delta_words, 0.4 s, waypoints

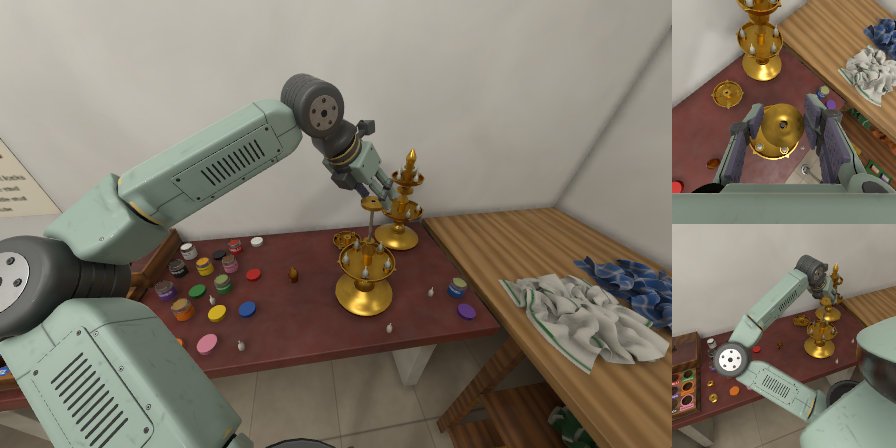R 87 234 444, 49 77 41, 75 -14 -64, 51. Base. Camera 566, 0 58 82, 100 0 0

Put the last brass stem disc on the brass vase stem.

R down 32 close 10 B500500500
